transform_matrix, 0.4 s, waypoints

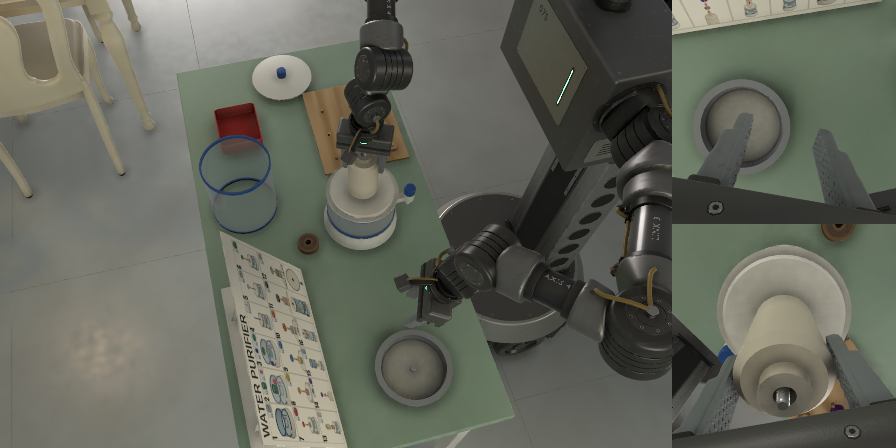R 501 11 958, 0 0 -100, 90 -43 0, 67. L 497 348 942, 32 -13 -94, -38 -92 0, 50. Camera 750 748 2077, -12 -47 -87, -97 25 0
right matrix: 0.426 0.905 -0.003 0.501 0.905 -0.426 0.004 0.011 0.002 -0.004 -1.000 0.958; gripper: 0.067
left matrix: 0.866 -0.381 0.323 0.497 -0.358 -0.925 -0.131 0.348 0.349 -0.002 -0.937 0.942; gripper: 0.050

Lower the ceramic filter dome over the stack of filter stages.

right matrix: 0.425 0.905 -0.002 0.501 0.905 -0.425 -0.001 0.011 -0.002 -0.002 -1.000 0.948; gripper: 0.055
left matrix: 0.867 -0.387 0.313 0.497 -0.364 -0.922 -0.133 0.348 0.340 0.001 -0.940 0.941
